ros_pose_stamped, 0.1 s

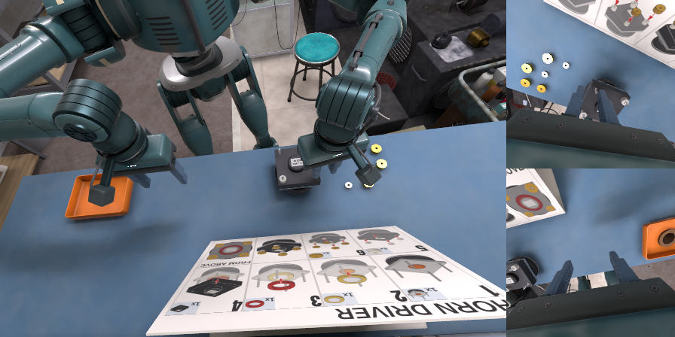R 426 -189 164, 0 -1 -100, -36 -93 1, 68. L 533 118 107, -1 0 -100, -19 -98 0, 27. Base. Camera 705 -56 587, -45 8 -89, 41 90 -13
right_pose: {position: {x: 0.4258, y: -0.1890, z: 0.1636}, orientation: {x: 0.983, y: -0.181, z: 0.003, w: 0.004}}
right_gripper: {position: 0.0677}
left_pose: {position: {x: 0.5327, y: 0.1184, z: 0.1073}, orientation: {x: 0.996, y: -0.093, z: -0.003, w: 0.001}}
left_gripper: {position: 0.0266}
base: {forward: 0.0000, left: 0.0000, turn_left: 0.000}

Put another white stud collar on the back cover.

right_pose: {position: {x: 0.4262, y: -0.1888, z: 0.1638}, orientation: {x: 0.983, y: -0.181, z: 0.003, w: 0.004}}
left_pose: {position: {x: 0.5511, y: 0.1618, z: 0.0877}, orientation: {x: 0.996, y: -0.093, z: -0.003, w: 0.000}}
base: {forward: -0.0001, left: 0.0000, turn_left: 0.000}
